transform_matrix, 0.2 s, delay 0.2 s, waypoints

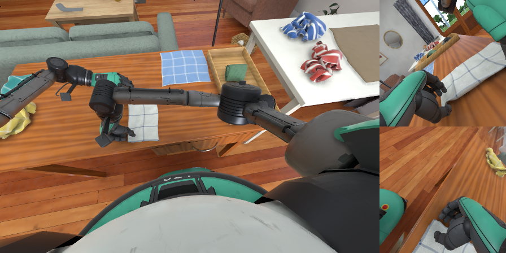R 329 186 804, 0 -32 -95, 1 95 -32, 28, tips 15 25 124, 21 68 125, 4 68 125, -12 67 121, -27 69 109. L 520 189 807, 0 -32 -95, 0 95 -32, 28, tips 15 -25 124, 21 -68 126, 4 -68 125, -13 -68 122, -28 -70 109. Base. Head -10 58. Camera 119 -12 1272, 41 -9 -91, -17 -98 2
right matrix: -1.000 0.006 -0.001 0.329 0.006 0.947 -0.321 0.186 -0.001 -0.321 -0.947 0.804; gripper: 0.028; thumb: 0.015 0.025 0.124; index: 0.021 0.068 0.125; middle: 0.004 0.068 0.125; ring: -0.012 0.067 0.121; little: -0.027 0.069 0.109
left matrix: -1.000 -0.003 -0.003 0.520 -0.002 0.946 -0.324 0.189 0.004 -0.324 -0.946 0.807; gripper: 0.028; thumb: 0.015 -0.025 0.124; index: 0.021 -0.068 0.126; middle: 0.004 -0.068 0.125; ring: -0.013 -0.068 0.122; little: -0.028 -0.070 0.109
base: 0.000 0.000 0.000
head: -0.176 1.013

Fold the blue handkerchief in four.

right matrix: -1.000 0.004 -0.002 0.328 0.004 0.955 -0.295 0.188 0.001 -0.295 -0.955 0.810; gripper: 0.027; thumb: 0.015 0.026 0.124; index: 0.021 0.069 0.125; ring: -0.012 0.068 0.121; little: -0.027 0.070 0.109
left matrix: -1.000 -0.004 -0.008 0.519 -0.001 0.955 -0.297 0.191 0.009 -0.297 -0.955 0.813; gripper: 0.027; thumb: 0.015 -0.026 0.125
